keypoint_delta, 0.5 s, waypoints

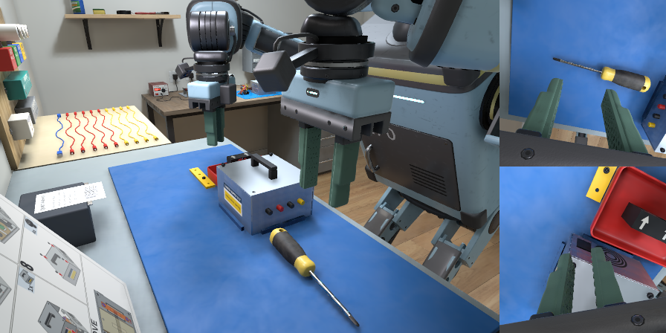R -75 216 644, 0 100 0, 40 0 92, 19. L 81 166 322, 0 100 0, -49 0 87, 40. Base. Camera 365, 0 40 92, 100 1 0

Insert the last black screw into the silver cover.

R470528549522500499476500504 L500500500 B500500500
